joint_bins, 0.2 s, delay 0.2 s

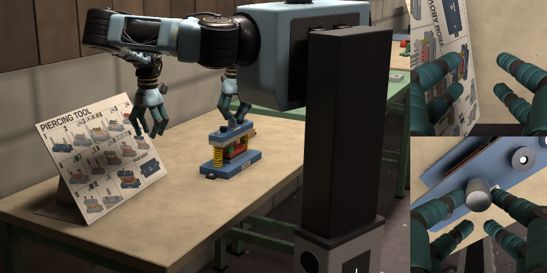R joints 78 44 -93 100 -100 81 -18, 472 -169 180, 0 0 -100, -25 -97 0, 21, tips 19 -19 131, 19 18 131, -19 13 130, -19 -13 130. L joints 97 36 -115 95 -86 69 -103, 486 153 189, 0 0 -100, -94 -34 0, 34, tips 18 25 131, 19 -25 131, -19 -25 131, -19 25 131. Torso joints 853. Base. Camera -849 992 665, 75 -59 -30, -62 -78 -1

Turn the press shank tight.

125 123 133 121 126 131 211 14 128 128 128 128 129 129 128 128 128 128 128 128 128 128 128 128 128 128 128 78 128 128 128 128 128 128 128 128 128 128 128 128 128 128 128 128
